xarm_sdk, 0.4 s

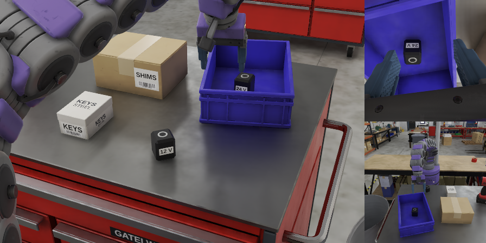R 680 -271 136, 33 -4 -94, 10 99 -1, 74. Camera -268 -290 578, 84 10 -53, 10 -99 -2
arm.set_servo_cartesian([680.4, -271.0, 135.6, -179.6, 19.6, 174.2])
arm.set_gripper_position(667)

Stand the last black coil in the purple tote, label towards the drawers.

arm.set_servo_cartesian([596.7, -225.1, 135.7, -179.7, 14.0, 187.6])
arm.set_gripper_position(767)
